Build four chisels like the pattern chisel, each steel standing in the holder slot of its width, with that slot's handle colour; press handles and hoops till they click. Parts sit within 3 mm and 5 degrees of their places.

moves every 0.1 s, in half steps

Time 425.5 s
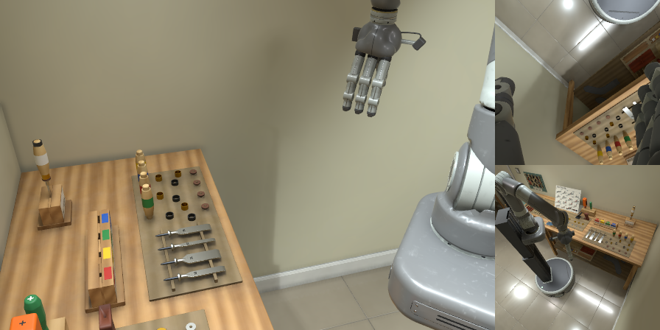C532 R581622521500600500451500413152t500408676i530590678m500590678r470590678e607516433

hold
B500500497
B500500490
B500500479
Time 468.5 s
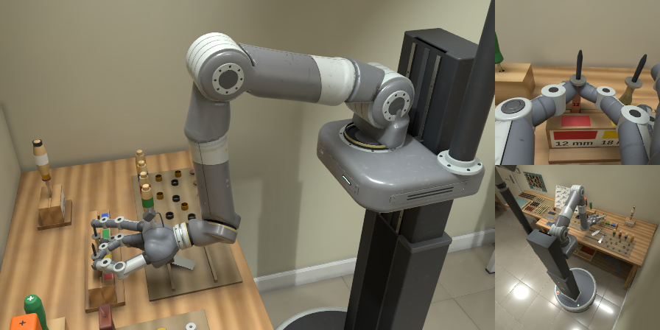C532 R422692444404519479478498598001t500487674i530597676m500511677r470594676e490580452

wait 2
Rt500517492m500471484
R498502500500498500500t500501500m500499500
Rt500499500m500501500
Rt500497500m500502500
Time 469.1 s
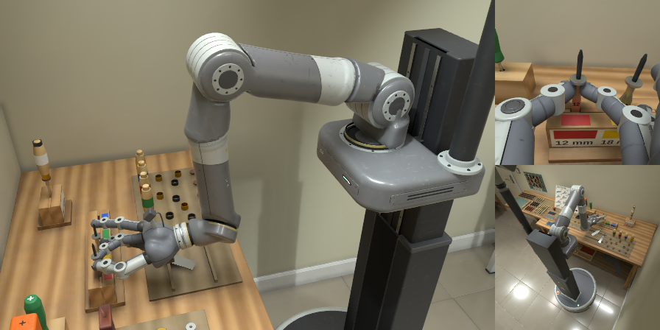C532 R422692444404519478478498597004t500485675i530597676m500513678r470594676e490581452

Rt500497500m500502500
Rt500496500m500503500
hold
Ri500505497m500503500r500506497
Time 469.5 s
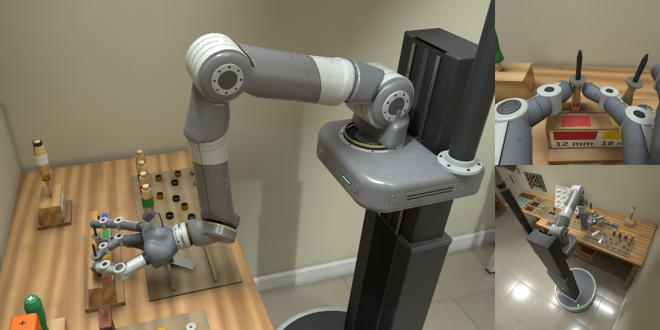C532 R422693444404519478478498597010t500482675i530597676m500516678r470594676e490581452

R504498501t500498500i500516491m500503500r500517491
R514494502501500496500t500498501i500520487r500517491
R525490508501502490500t500498501i500518487m500502500r500516490
R530488514501504480500t500498501i500512491r500514490e525444493
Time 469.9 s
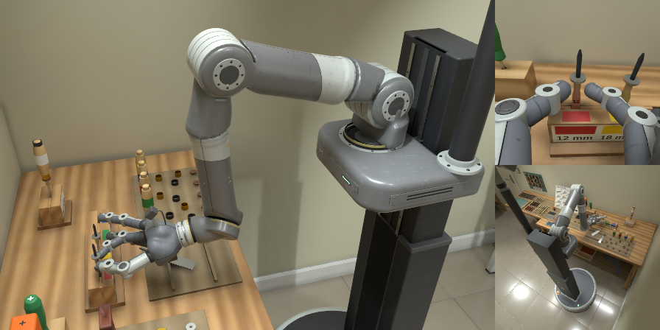C532 R425691445405523479478499598016t500479675i530616664m500519678r470612667e491577452

R531492521500506470500i500508493r500511491
R529496524501508466500r500508493
R526500528503508466500i500501499
R522502527503508464500
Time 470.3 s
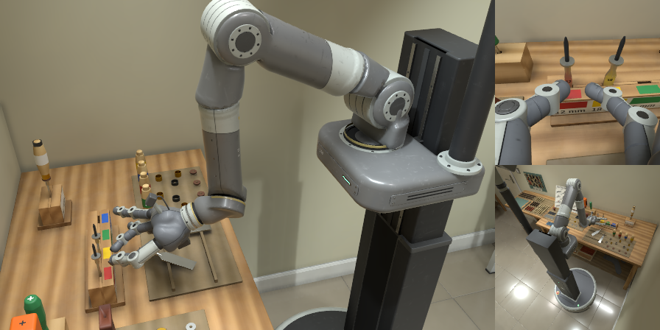C532 R431691450412545484484503599017t500479676i530620661m500520678r470624658e498562453

R518502527503506464500i500503497
R518504529501506464500i500505496
R516506529501508464500
R514506528503508462500
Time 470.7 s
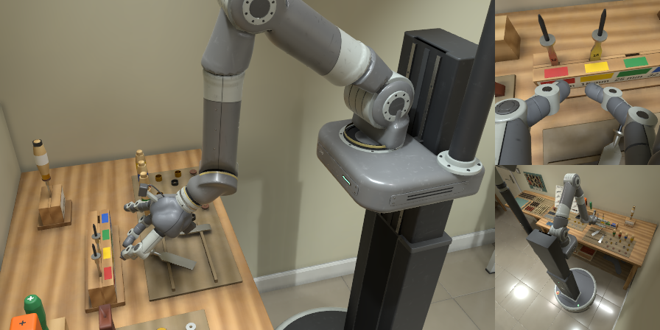C532 R436693457426567489490505599018t500478676i530622659m500520678r470624657e505550458

R514508526503508462500
R514508528501508464500
R514510528501506464500
R514510528501506464500
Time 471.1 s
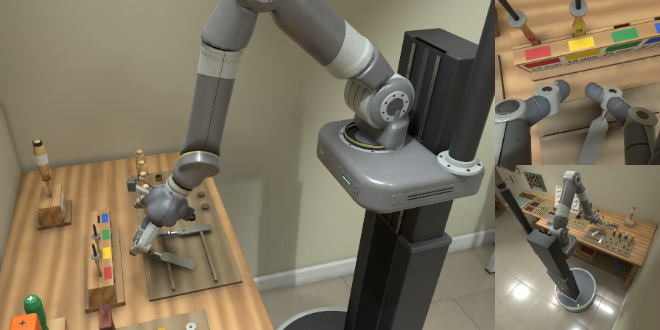C532 R439695463446584494497505600018t500478676i530624658m500520678r470625657e508543466

R514512528503508464500
R514514528501508464500
R514516530501506464500
R514518532501506464500
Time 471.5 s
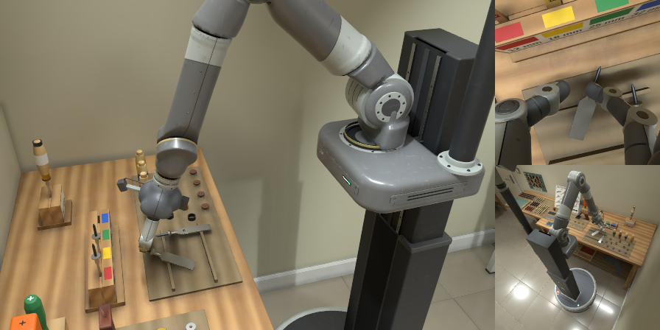C532 R443698469470595497504504600018t500478676i530624658m500520678r470625657e506543476

R514520528501508466500
R511518520502506472500e477522531
R510516514501504480500e480520523
R507508509499502490500
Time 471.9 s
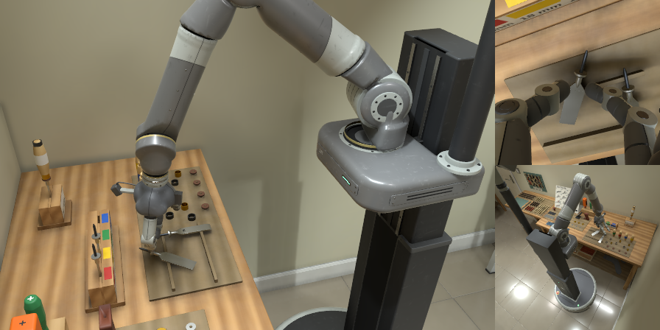C532 R446702474490600499509501600018t500478676i530624658m500520678r470625657e501547483

hold
hold
hold
R500514498
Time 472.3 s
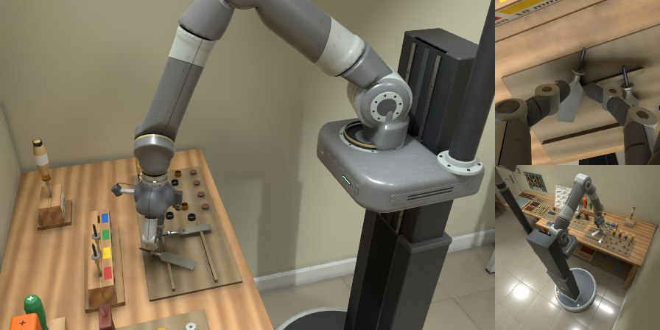C532 R446702475492600499509502600018t500478676i530624658m500520678r470625657e500548484

R500528498500500502500
R500534498
R500534498
R502530500
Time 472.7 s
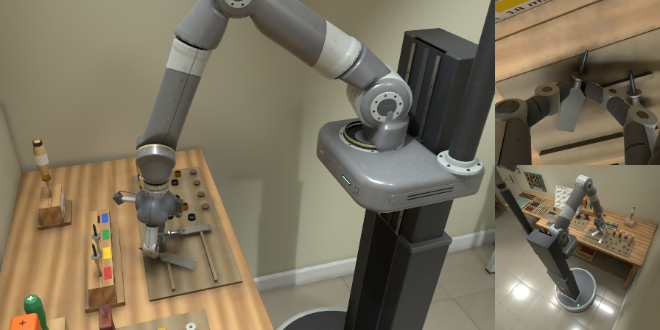C532 R446709474491600499509502600018t500478676i530624658m500520678r470625657e497552483

R502524500
R500516500
R500508500
R500502500
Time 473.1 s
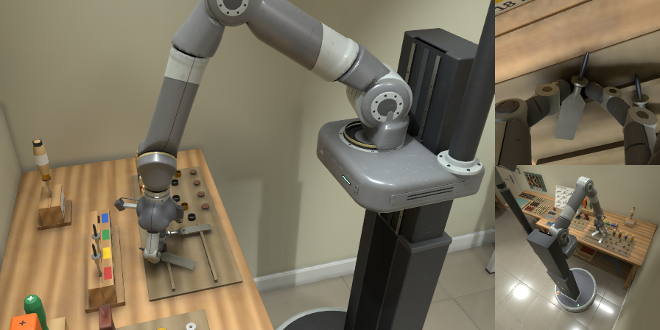C532 R447713474491600499509502600018t500478676i530624658m500520678r470625657e495555482

hold
hold
R500500500t500504500i500501499m500496500
hold
Rt500504500m500496500
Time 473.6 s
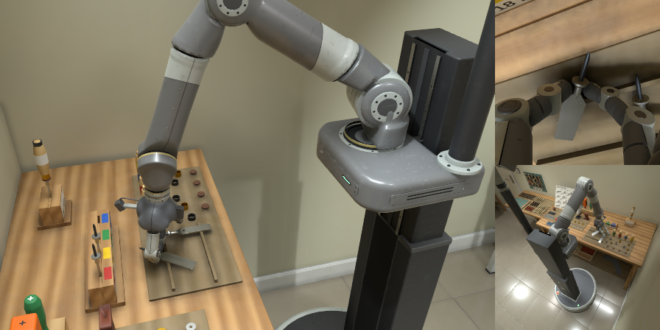C532 R447713474491600499509502600013t500481676i530623658m500517678r470625657e495555482

Rt500504500m500496500
Rt500504500m500496500
Rt500501500m500499500
Rt500513494i500499500m500480490r500497503
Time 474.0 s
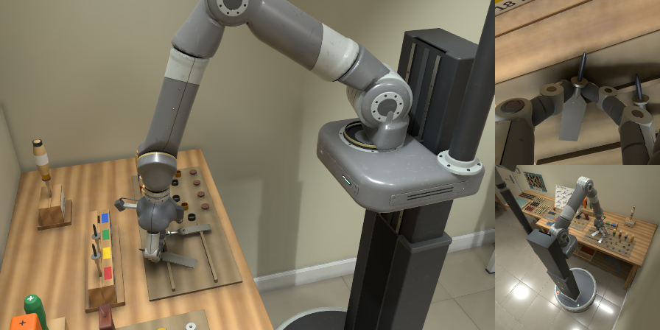C532 R447713474491600499509502600007t500484676i530623659m500515678r470624657e495555482

Rt500526486i500496503m500461476r500493506
Rt500535479i500493505m500451464r500493506
Ri500494505m500452466r500492506
R500498500i500496503m500452466r500492506
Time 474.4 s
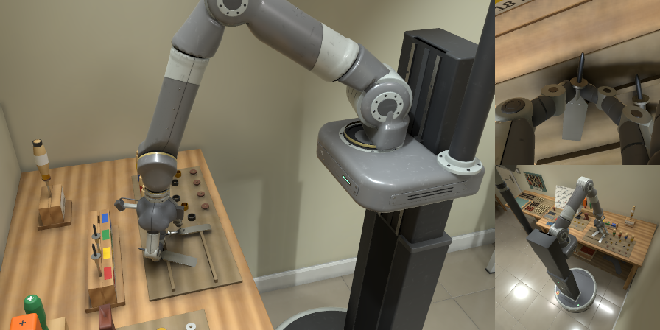C532 R447713474491600499509502600002t500486674i530612668m500512676r470617663e495555482

R500494500i500498501r500492506
R500488500i500498501r500492505
R500480500i500497502r500492505
R502472500502500502500i500494503r500492505
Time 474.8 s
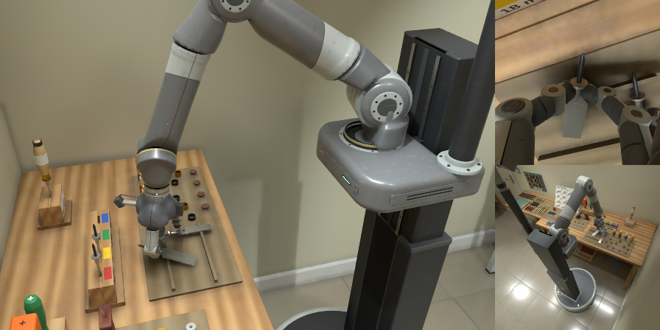C532 R446710474490600499509502600002t500486674i530608670m500512676r470606671e496553482

R502462500501500504500i500495503r500492504
R500452500498498512500
R497446504499496522500i500495502r500496502
R493444507500496530500i500496502r500495502
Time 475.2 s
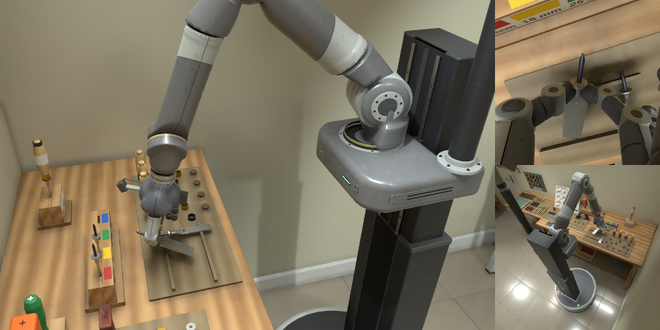C532 R446701475481598499507503600002t500486674i530603673m500512676r470599674e503545481

R489446508499494534500i500496502
R482450510497494534500i500496502
R480456515497494534500
R475460517499494534500e519484497
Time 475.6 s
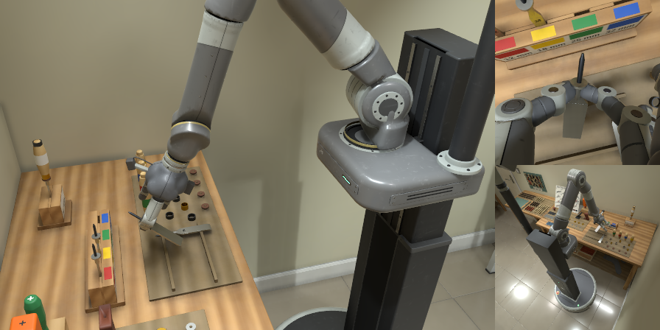C532 R441689477453588495501506600002t500486674i530597676m500512676r470595676e511537481

R474464514499494534500i500498501e509492495
R474466514497494534500e502498502
R471468518497494536500e493506509
R469472518499494536500e484514514
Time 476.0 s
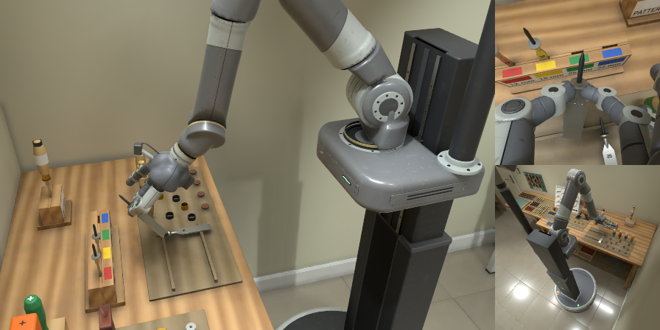C532 R435682480434575492495506600002t500487674i530596676m500512676r470595676e512536482

R469474518499494536500e477520517
R467474520499494536500
R465478521499494536500
R463480521497494536500
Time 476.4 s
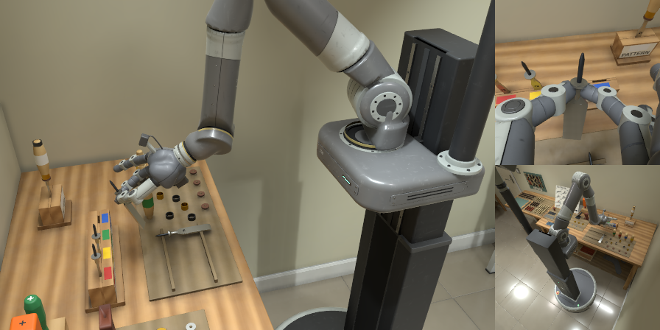C532 R426675485416552488488505599002t500487674i530596676m500512676r470595676e506542486

R461482521497494536500
R456484522497494536500
R456488524499494536500
R454494526499494536500
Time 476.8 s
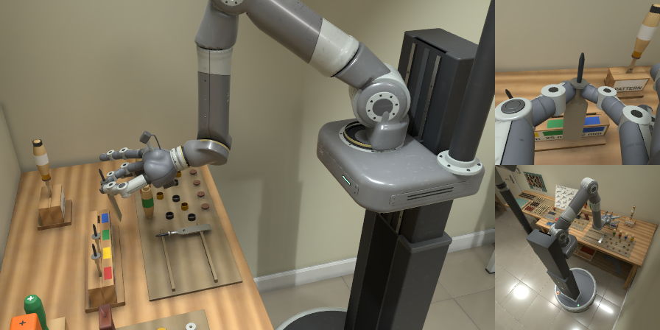C532 R417672490405528483483502598002t500487674i530596676m500512676r470595676e497553495

R452502525497494534500
R456510524498494530500e463578545
R467516520499496524500e471570534
R480514509500498516500
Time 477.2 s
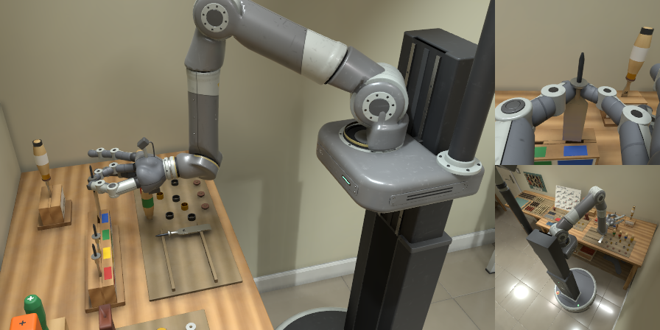C532 R408674495403508479479499598002t500487674i530596676m500512676r470595676e489569505

hold
hold
R500498500
hold
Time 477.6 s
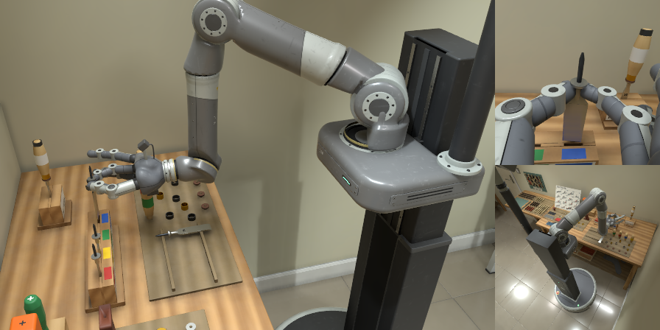C532 R407674495402507479479499598002t500487674i530596676m500512676r470595676e488572506

R498502500502498500500
R498508500506496503500
R498510498506496503500
R500510498504498501500
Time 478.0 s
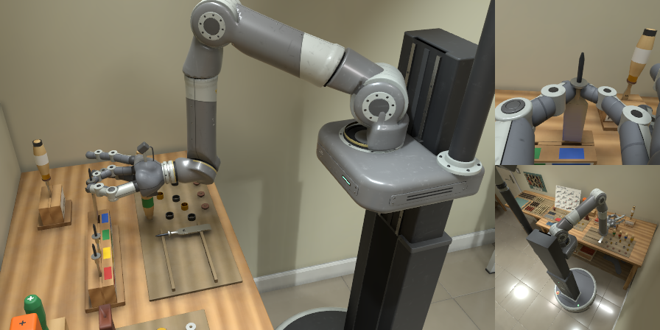C532 R407676494403506477477496597002t500487674i530596676m500512676r470595676e487574506

R500508500
R502508500
R502510500
R504514501
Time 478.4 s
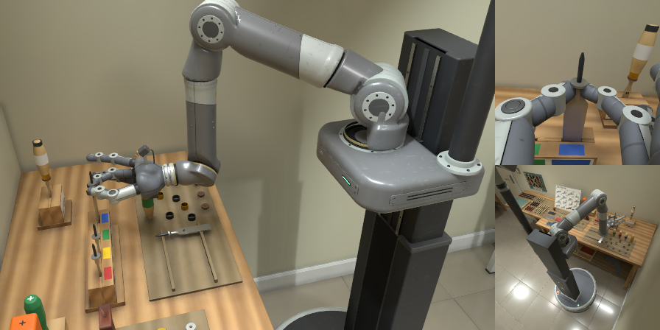C532 R407678494403506477477495597002t500487674i530596676m500512676r470595676e487575507

R504520501
R502526500
R500528502501500494500
R500528502504500486500
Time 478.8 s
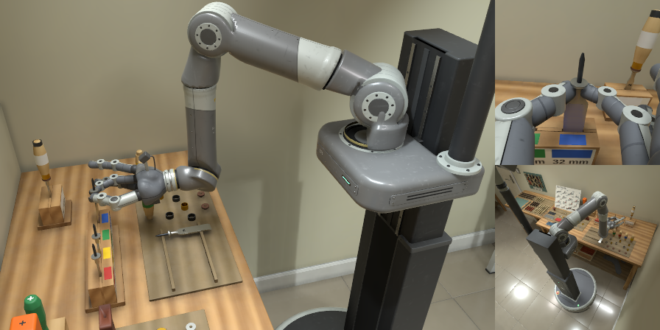C532 R407684495403509477476495597002t500487674i530596676m500512676r470595676e485580507

R498524500507500481500e498480459
R498522498505500479500
R500520498505500479500
R502516502505502482500
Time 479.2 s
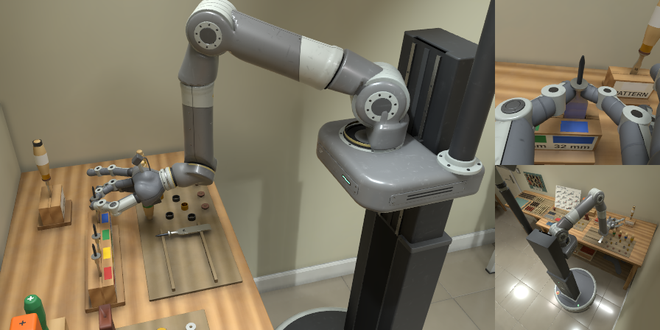C532 R407689494406524477475495597001t500487674i530596676m500512676r470595676e485576500

R500510500504502486500
R502510500503500490500
R502506500
hold
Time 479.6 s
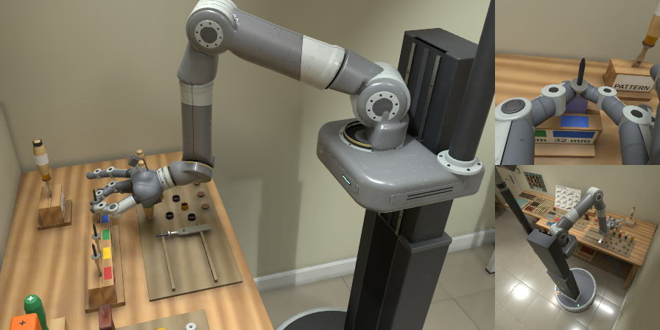C532 R407691494407529477475495597001t500487674i530596676m500512676r470595676e485574497

R502500500
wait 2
Rt500517492m500473486
Rt500499500m500499500
R502500500500498498500t500499500m500501500
Rt500498500m500502500
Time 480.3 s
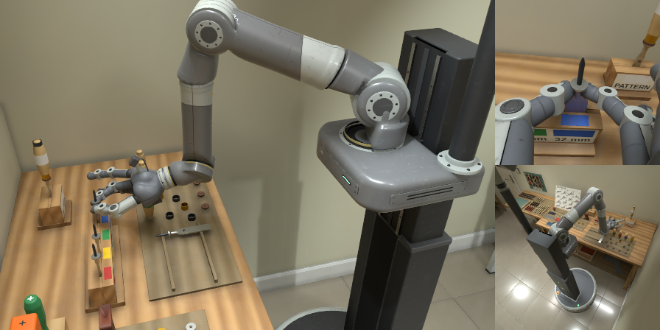C532 R407691494407530477475495597005t500485674i530596676m500514677r470595676e485574497

Rt500498499m500502499
hold
R500498500t500498499
R506492503503502494500t500499500
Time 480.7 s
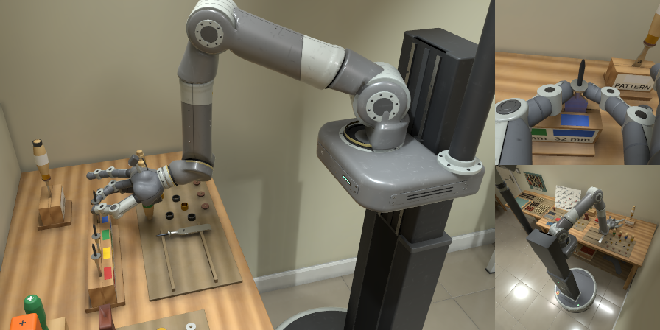C532 R407691495408531477474495596010t500482674i530596676m500516676r470595676e486573497

R512486504504502486500
R514480500505500477500
R514476500508500469500e536428448
R508474501511502465500m500499500e542426445
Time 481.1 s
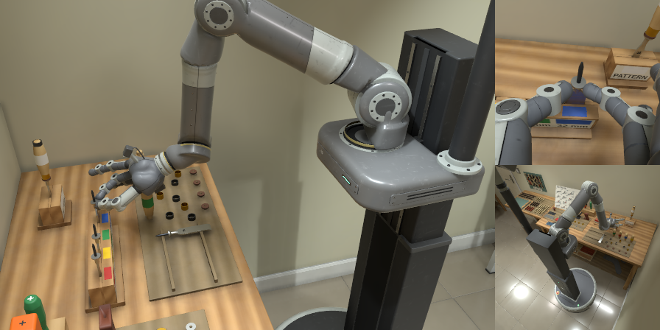C532 R410687495415549480474495596011t500482674i530596676m500517676r470595676e491562490

R504474501511502463500e545430454
R500474500511502463500t500498501i500514492m500501501r500514493
R498474500511502463500t500497501i500520488m500503501r500520489
R496478499509502467500i500522486m500503501r500520488
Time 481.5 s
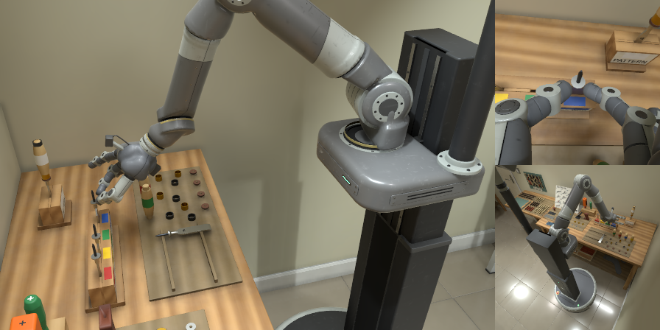C532 R411682495431571485474494596014t500480675i530611668m500518677r470610668e500548483

R496482499508502473500t500497501i500515489r500515489e526468528
R496486501508500475500i500509492r500511491e521474551
R498492500505500480500i500504496e516484557
R500494500504500488500i500503497e511492552
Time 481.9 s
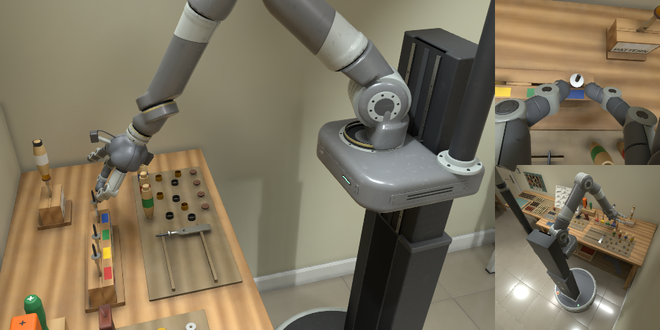C532 R410680495443581489474494596017t500478675i530619662m500519678r470623658e505543491

R498494500503500492500i500503497r500502498
R498502502503500492500e507504568
R498506500503500492500i500507494e507514594
R498494502501500492500e514516603
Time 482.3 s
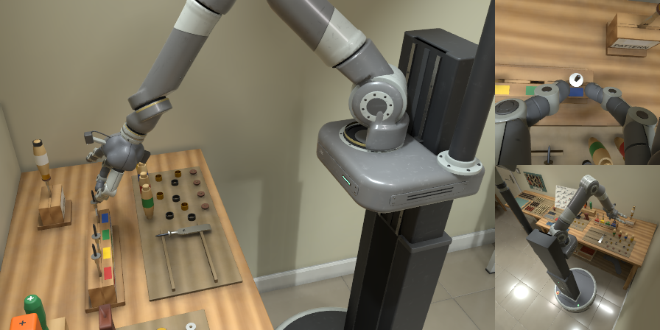C532 R410680495447584492474493596017t500478675i530618663m500519678r470624657e506543506

R498486500501500494500i500508493e516514587
R501490496501500492500i500503497e511516568
R498492500501500492500e505516547
R496492497502500486500e500520540
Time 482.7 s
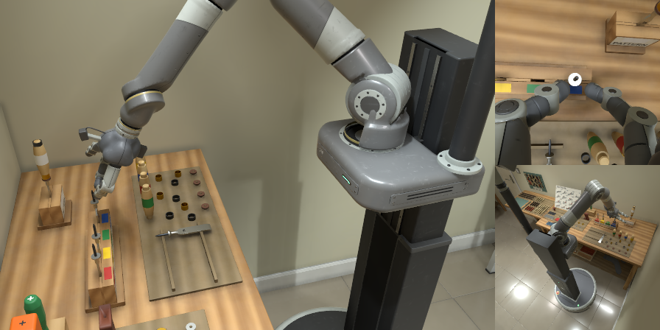C532 R409678496453588494474493596017t500478675i530624657m500519678r470624657e509546520

R492486499505500477500e493528533
R490482497508500469500e481532518
R488480496509502465500e470534498
R486480496509502463500e461536478
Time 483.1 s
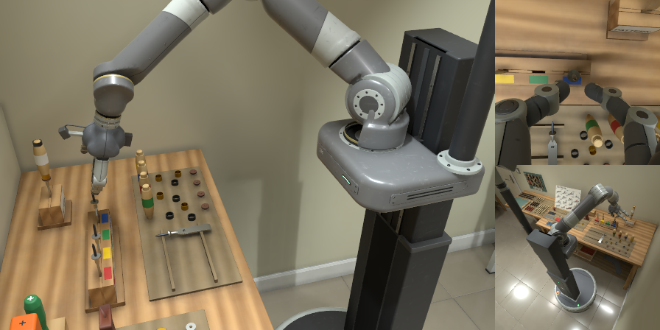C532 R408673495474597499473493596017t500478675i530625657m500519678r470624657e505552524

R487480494509502463500e454540465
R487482494511500467500e456540457
R486490496510500475500
R490498497506502483500
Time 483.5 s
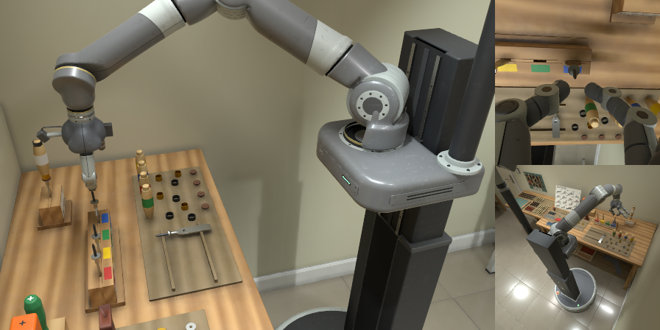C532 R405670495494600505472494596017t500478675i530625657m500519678r470624657e496561516

hold
hold
hold
hold
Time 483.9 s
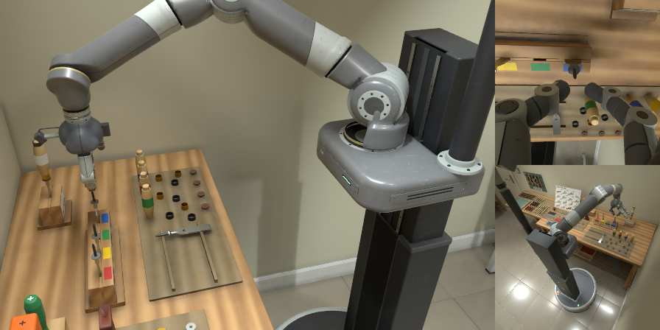C532 R405670494498600506473493596017t500478675i530625657m500519678r470624657e494563514

R498516498
R496530497
R496536499
R498534500500500500500
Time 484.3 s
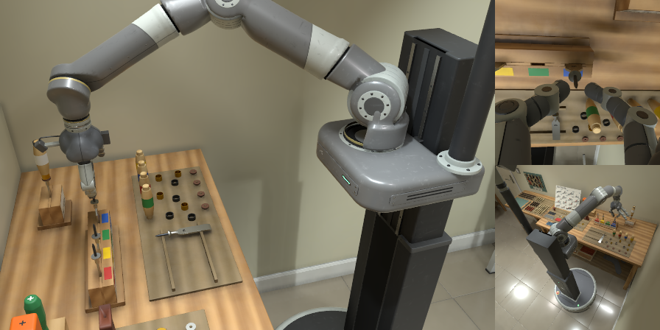C532 R404677494498600506473493596017t500478675i530625657m500519678r470624657e493566513

R502530500
R500524500
R500516500
R500510500
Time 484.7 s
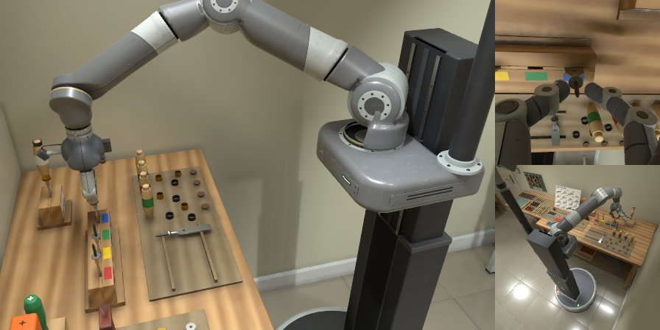C532 R405682494498600506473493596017t500478675i530625657m500519678r470624657e491568513

hold
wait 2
Rt500504501m500496501
hold
Rt500504500m500495500
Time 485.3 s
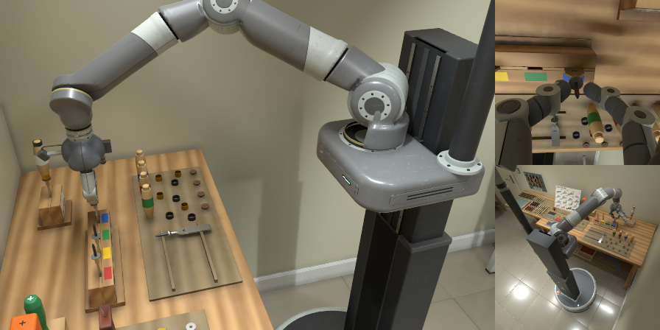C532 R405682494498600506473493596013t500480676i530625657m500517678r470624657e491569513

Rt500506500m500494500
Rt500506500m500494500
Rt500505500m500494500
Rt500501499m500497499
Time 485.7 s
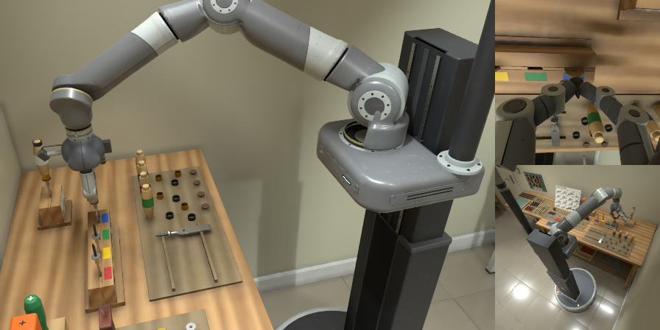C532 R405682494498600506473493596002t500485676i530625657m500512679r470624657e491569513

Rt500504498i500498502m500493497r500499502
Rt500507496i500493506m500488494r500495504
Rt500510496i500493506m500485493r500493506
R500496500i500492506r500492506
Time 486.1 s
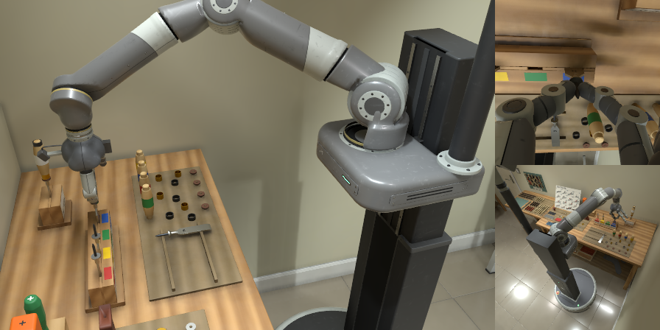C532 R405682494498600506473493596001t500486675i530620661m500510678r470620660e491569513

R500492500i500492506r500492506
R500482500i500492506r500492506
R500472500i500492505r500492505
R502460500i500492505r500492505
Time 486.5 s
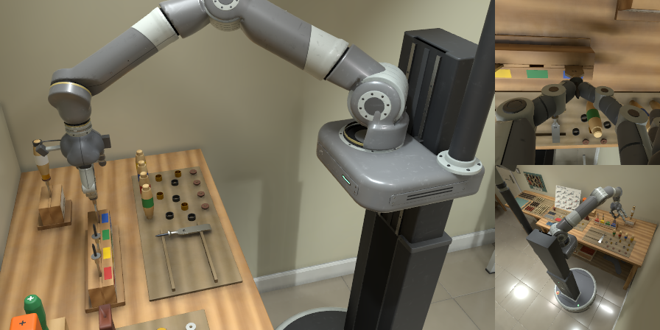C532 R404679494498600506473493596001t500486675i530610668m500510678r470611668e492567513

R502450500i500492505r500492505e512480504
R500446500i500492505r500492505
R500448500i500493504r500492504
R500456500r500492504
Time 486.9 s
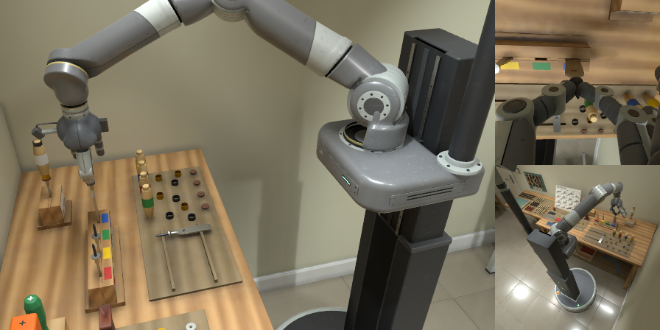C532 R405667494498600506473493596001t500486675i530601674m500510678r470601673e495562513

R500472498
R500484500500496498500
R498494500500488498500i500498501r500498501
R498498500500478500500
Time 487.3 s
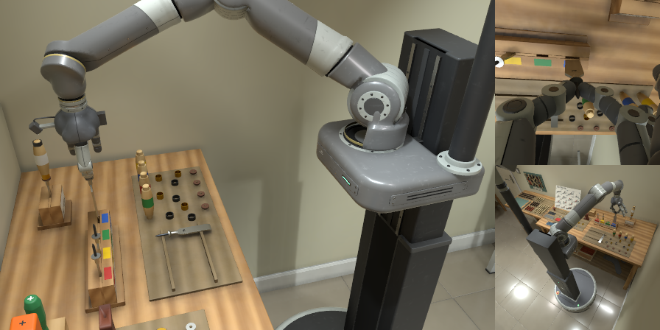C532 R404663494498600506466493594001t500486675i530598675m500510678r470595676e496560513

R500498500498470500500
R502498500498466500500
R500500498500464500500
R500500498500464500500
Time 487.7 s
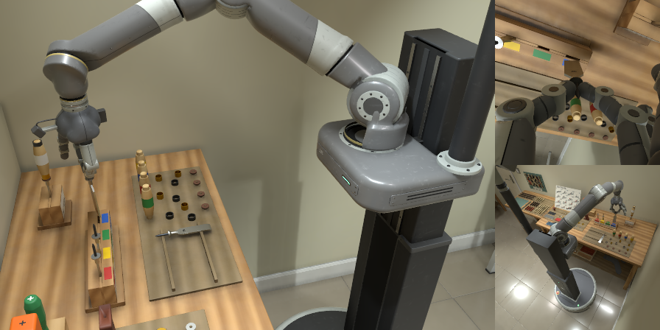C532 R404663494497600505443494582001t500486675i530597676m500510678r470595676e496560514

R500498500500464500500e502504516
R500498502500464500500
R500500502498464500500
R500500498498462500500
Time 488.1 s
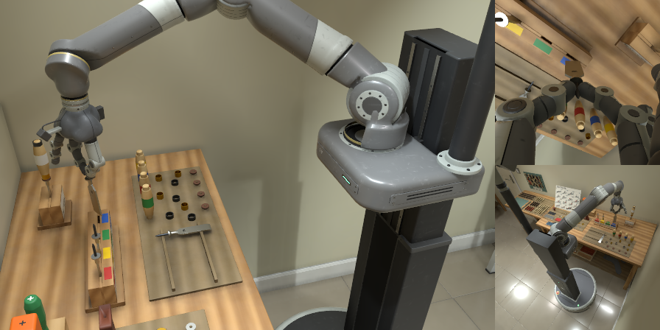C532 R404663494496600503422495563001t500486675i530597676m500510678r470595676e497561517

R500498498500462500500
R500498500500464500500
R500500500500464500500
R500500500500464500500
